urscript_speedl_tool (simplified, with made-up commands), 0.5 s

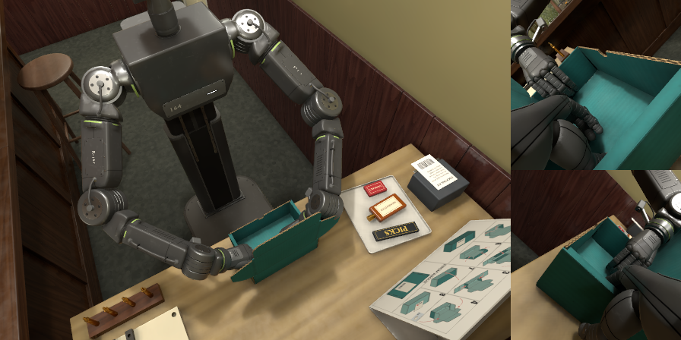R -131 941 352, 5 100 2, 88 -5 47, 26, tips 13 20 105, 17 59 105, 4 59 106, -10 59 102, -23 61 91. L 11 953 412, 0 100 0, 94 0 34, 25, tips 13 -21 105, 18 -59 105, 3 -58 105, -10 -59 102, -23 -61 92. Base. Camera 1818, -8 81 58, 99 10 0

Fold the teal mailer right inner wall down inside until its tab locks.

right: speedl(in_tool([0.001, 0.000, -0.001, 0.00, 0.00, 0.00]), a=5)
right: rq_move(173)
right: set_thumb([0.000, 0.000, 0.000])
right: set_index([0.000, 0.000, 0.000])
right: set_middle([0.000, 0.000, 0.000])
right: set_ring([0.000, 0.000, 0.000])
right: set_little([0.000, 0.000, 0.000])
left: speedl(in_tool([0.000, 0.000, 0.000, 0.00, 0.00, 0.00]), a=5)
left: rq_move(166)
left: set_thumb([0.000, 0.000, 0.000])
left: set_index([0.000, 0.000, 0.000])
left: set_middle([0.000, 0.000, 0.000])
left: set_ring([0.000, 0.000, 0.000])
left: set_little([0.000, 0.000, 0.000])
set_base([0.000, 0.000, 0.000])
